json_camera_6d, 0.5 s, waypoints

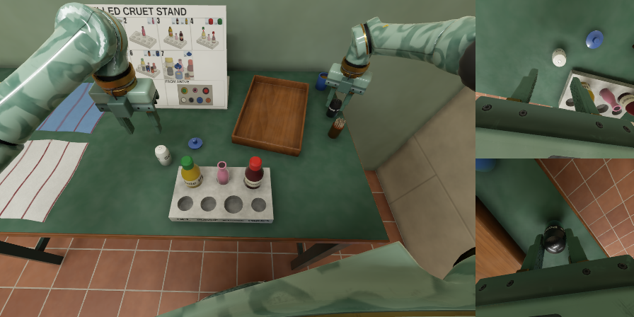R 323 -178 692, 1 57 82, 88 39 -28, 35. L -223 -72 498, 0 56 83, 100 -1 1, 56. Base. Head -15 56. Camera 1328, 0 -56 -83
{"right": {"position": [0.323, -0.178, 0.692], "rotation": [0.475, -0.730, 0.492, 0.880, 0.385, -0.278], "gripper": 0.035}, "left": {"position": [-0.223, -0.072, 0.498], "rotation": [-0.011, -0.828, 0.560, 1.000, -0.008, 0.007], "gripper": 0.056}, "base": [0.000, 0.000, 0.000], "head": [-0.262, 0.977]}

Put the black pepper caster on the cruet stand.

{"right": {"position": [0.306, -0.200, 0.632], "rotation": [0.451, -0.741, 0.498, 0.892, 0.367, -0.263], "gripper": 0.029}, "left": {"position": [-0.223, -0.072, 0.498], "rotation": [-0.011, -0.828, 0.560, 1.000, -0.008, 0.007], "gripper": 0.056}, "base": [0.000, 0.000, 0.000], "head": [-0.261, 0.977]}
